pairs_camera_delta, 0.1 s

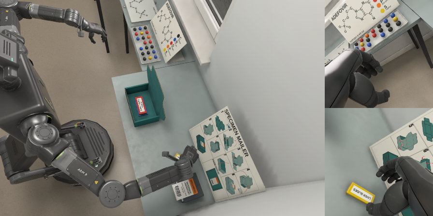R 115 256 1115, -10 42 90, 54 -74 40, 58, tips 15 10 124, 21 84 125, 4 83 125, -13 84 122, -27 86 110. L -399 -421 1325, -10 41 91, -93 30 -23, 40, tips 15 -20 124, 21 -74 125, 4 -75 125, -13 -75 121, -27 -77 109. Base. Camera 1200, 10 -42 -90

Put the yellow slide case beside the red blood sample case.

R: position x=-3 y=+14 z=+32 grip=-1 thumb thumb_x=+0 thumb_y=+0 thumb_z=+0 index index_x=+0 index_y=+0 index_z=+0 middle middle_x=+0 middle_y=+0 middle_z=+0 ring ring_x=+0 ring_y=+0 ring_z=+0 | L: position x=+0 y=+0 z=+0 grip=+1 thumb thumb_x=+0 thumb_y=+0 thumb_z=+0 index index_x=+0 index_y=+0 index_z=+0 middle middle_x=+0 middle_y=+0 middle_z=+0 ring ring_x=+0 ring_y=+0 ring_z=+0 little little_x=+0 little_y=+0 little_z=+0 | base forward=+0 left=+0 turn_left=+0.0
